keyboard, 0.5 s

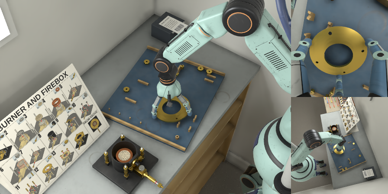R 98 1194 906, 12 99 -7, -86 14 50, 142, tips 0 -82 146, 68 38 147, -69 38 147. Base. Camera 1229, 0 78 62, 100 0 0

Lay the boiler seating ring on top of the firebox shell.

> r19 x15 middle 1 1 0
